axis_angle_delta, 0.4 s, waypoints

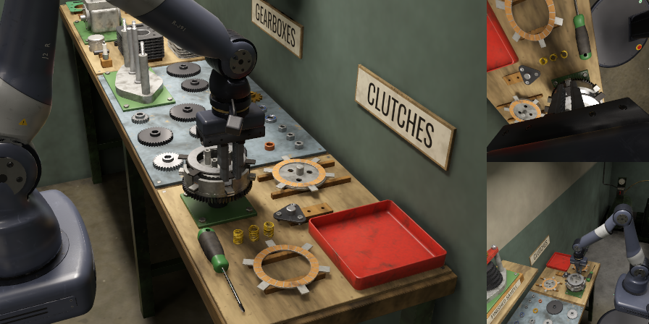R 440 25 119, -1 -1 -100, -100 1 1, 13. Base. Camera 83 -880 715, 33 79 -51, 92 -39 0

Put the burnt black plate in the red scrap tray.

position: 0.5 -0.6 3.4; rotation: 0.93 -0.30 -0.19 0.2; gripper: 0.0
base: 0.0 0.0 0.0
